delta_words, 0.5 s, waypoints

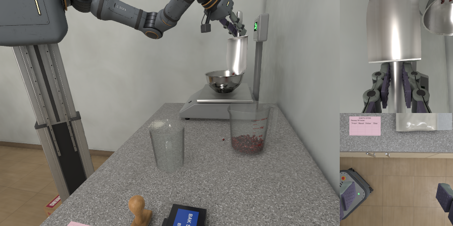R -451 62 168, 35 94 -7, -29 4 -96, 106. L 246 -17 747, 68 64 36, -54 10 84, 16. Camera 346, -3 34 94, 100 9 0

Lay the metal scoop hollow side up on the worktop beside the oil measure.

R right 0 tipaway 0 L left 116 down 74 near 102 tipnear 23 cw 6 tipleft 19 close 15
